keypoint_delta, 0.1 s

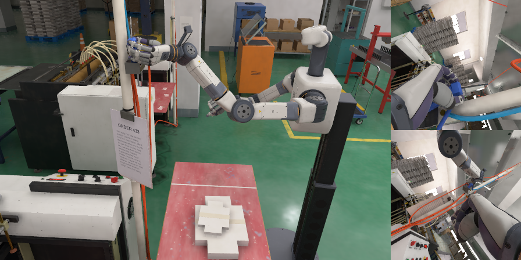R 76 650 1379, -82 40 -40, -7 -78 -62, 0, tips 21 44 80, 18 47 124, 6 44 74, -10 40 66, -22 39 60. L -216 227 1074, -94 -34 1, 6 -13 99, 34, tips 16 -21 124, 21 -70 126, 4 -72 126, -12 -64 122, -28 -88 110. Base. Camera 1957, 1 47 88, 100 -2 0

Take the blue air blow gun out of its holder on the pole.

R500500500t500500500i500501501m500500501r500500500l500500500 L501484501499501485500497514t502468489i499520494m501513496r500504499l500499500 B500500500
